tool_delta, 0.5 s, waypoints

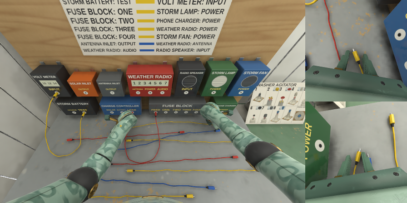R 414 661 406, 58 81 9, 16 0 -99, 31. L -232 661 377, -54 81 23, 39 0 92, 37. Base. Head 0 47. Camera 1477, 0 74 68, 100 0 0

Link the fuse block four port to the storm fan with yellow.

R500500500500500500469 L499500501500500500463
